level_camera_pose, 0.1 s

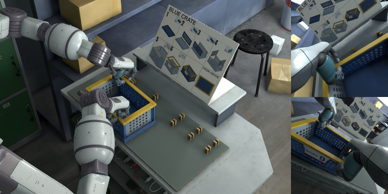R -118 1238 1107, 1 100 5, 76 -4 65, 2, tips 24 42 132, 27 73 134, 9 55 80. L -97 1236 1350, 1 100 5, -76 4 -65, 3, tips 24 -40 132, 28 -71 135, 9 -56 80. Base. Camera 1361, 0 70 71, 100 0 0
R470809527501600505576496565002t500500500i500500500m500500500 L476809587501600505424504435003t500500500i500500500m500500500 B500500500

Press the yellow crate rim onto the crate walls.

R470812527501600504576497565000t501508497i501491497m500501499 L476811587500600505424503435000t501490496i501508496m500500499
